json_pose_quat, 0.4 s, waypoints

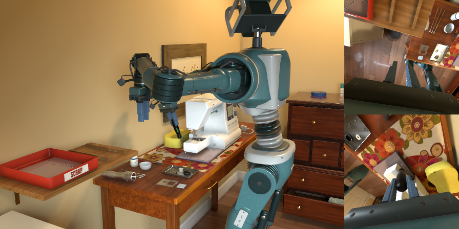R 512 -189 945, -27 -18 -95, 91 -38 -19, 25. L 358 328 1095, 1 0 -100, 1 -100 1, 24. Base. Camera -365 1397 1382, 48 -85 -21, -87 -49 -2
{"right": {"position": [0.512, -0.189, 0.945], "rotation": [0.003, -0.814, -0.558, 0.164], "gripper": 0.025}, "left": {"position": [0.358, 0.328, 1.095], "rotation": [0.003, 1.000, 0.003, 0.003], "gripper": 0.024}, "base": [0.000, 0.000, 0.000]}

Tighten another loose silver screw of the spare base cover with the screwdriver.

{"right": {"position": [0.513, -0.190, 0.947], "rotation": [-0.003, -0.833, -0.528, 0.165], "gripper": 0.000}, "left": {"position": [0.359, 0.327, 1.096], "gripper": 0.025}, "base": [-0.001, 0.000, 0.000]}
